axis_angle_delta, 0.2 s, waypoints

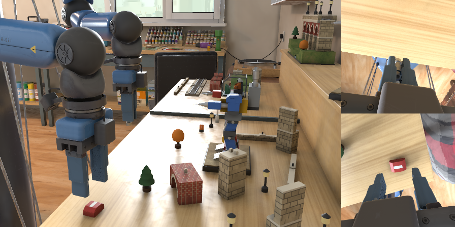R 296 -267 860, -1 0 -100, -17 -99 0, 46. L 266 39 886, 0 0 -100, -1 -100 0, 11. Base. Camera 540 -748 1138, -20 94 -29, 98 20 0

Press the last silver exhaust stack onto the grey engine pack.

right position: 0.0 0.0 0.0
left position: 1.0 -0.1 4.3; gripper: 0.0
base: 0.0 0.0 0.0
